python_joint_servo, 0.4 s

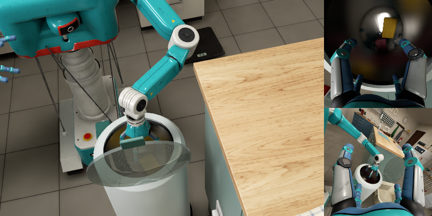R joints 40 46 0 131 104 -59 89, 398 -119 983, 17 98 -12, 95 -20 -25, 126, tips 0 -73 123, 72 0 123, 0 72 123, -72 0 123. L joints 64 43 -57 86 65 -83 32, 555 208 624, 12 -4 -99, -94 33 -13, 116, tips 0 65 123, 65 0 124, 0 -65 123, -65 0 123. Torso joints 243. Camera 1293 242 1702, -64 5 -77, 18 98 -9
right.servo_j([0.702, 0.805, 0.006, 2.282, 1.808, -1.023, 1.561])
right.gripper.move(0.126)
right.move_thumb(0.000, -0.073, 0.123)
right.move_index(0.072, 0.000, 0.123)
right.move_middle(0.000, 0.072, 0.123)
right.move_ring(-0.072, 0.000, 0.123)
left.servo_j([1.117, 0.753, -0.992, 1.497, 1.126, -1.444, 0.553])
left.gripper.move(0.116)
left.move_thumb(0.000, 0.065, 0.123)
left.move_index(0.065, 0.000, 0.124)
left.move_middle(0.000, -0.065, 0.123)
left.move_ring(-0.065, 0.000, 0.123)
torso.move(0.243)

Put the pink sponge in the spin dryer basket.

right.servo_j([0.703, 0.806, 0.007, 2.282, 1.808, -1.023, 1.563])
left.servo_j([1.152, 0.915, -0.918, 1.850, 1.081, -1.492, 0.743])
left.gripper.move(0.125)
left.move_thumb(0.000, 0.069, 0.123)
left.move_index(0.069, 0.000, 0.123)
left.move_middle(0.000, -0.070, 0.123)
left.move_ring(-0.069, 0.000, 0.123)
